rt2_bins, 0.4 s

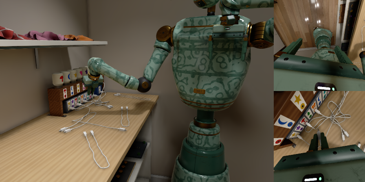R 317 -611 115, -20 -47 -86, -93 37 1, 11. L 295 141 359, 0 0 -100, 0 -100 0, 110. Base. Camera 1195 317 412, -81 -54 -22, -56 83 0

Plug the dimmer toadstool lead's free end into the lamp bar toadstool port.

0 169 118 132 128 128 186 255 128 128 128 128 128 128 0 128 128 128
